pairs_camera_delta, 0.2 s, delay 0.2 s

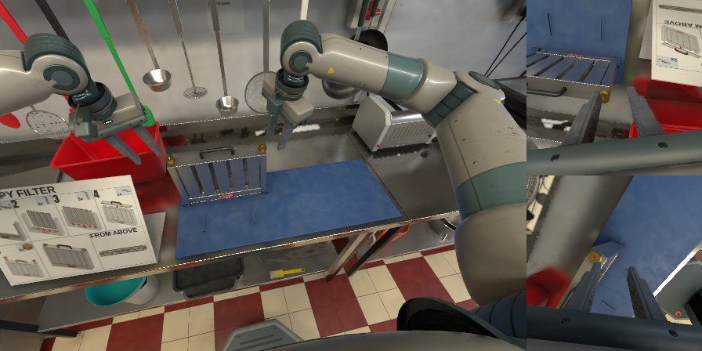R 37 -106 606, -12 47 87, 57 75 -33, 44. L -311 -55 561, 5 46 88, -90 40 -16, 44. Base. Head -12 49. Camera 699, 0 -66 -75

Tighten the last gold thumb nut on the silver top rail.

R: position x=+25 y=+13 z=-35 rotation rx=+7.9 ry=-7.2 rz=-2.7 | L: position x=-11 y=+19 z=-40 rotation rx=+8.6 ry=-1.6 rz=-7.1 | base forward=+0 left=+0 turn_left=+0.0 | head pan=+0.1 tilt=+0.0
